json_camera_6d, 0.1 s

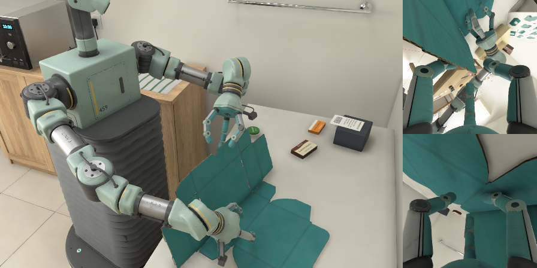R 113 272 1038, 52 30 80, -74 -31 60, 54, tips 0 -36 147, 29 16 146, -31 18 146. L 58 25 1065, -22 95 -25, 81 3 -58, 54, tips 0 36 147, 29 -16 146, -31 -18 147. Base. Camera 848, -3 -83 -56
{"right": {"position": [0.113, 0.272, 1.038], "rotation": [-0.423, 0.904, -0.062, -0.742, -0.306, 0.597], "gripper": 0.054, "thumb": [0.000, -0.036, 0.147], "index": [0.029, 0.016, 0.146], "middle": [-0.031, 0.018, 0.146]}, "left": {"position": [0.058, 0.025, 1.065], "rotation": [0.541, 0.325, 0.776, 0.813, 0.034, -0.581], "gripper": 0.054, "thumb": [0.000, 0.036, 0.147], "index": [0.029, -0.016, 0.146], "middle": [-0.031, -0.018, 0.147]}, "base": [0.000, 0.000, 0.000]}

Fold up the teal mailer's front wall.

{"right": {"position": [0.112, 0.282, 1.043], "rotation": [-0.423, 0.904, -0.065, -0.741, -0.304, 0.599], "gripper": 0.075, "thumb": [0.000, -0.036, 0.147], "index": [0.061, 0.025, 0.147], "middle": [-0.031, 0.018, 0.147]}, "left": {"position": [0.010, 0.035, 1.114], "rotation": [0.538, 0.325, 0.777, 0.813, 0.042, -0.581], "gripper": 0.055, "thumb": [0.000, 0.036, 0.147], "index": [0.030, -0.016, 0.147], "middle": [-0.032, -0.018, 0.147]}, "base": [0.000, 0.000, 0.000]}
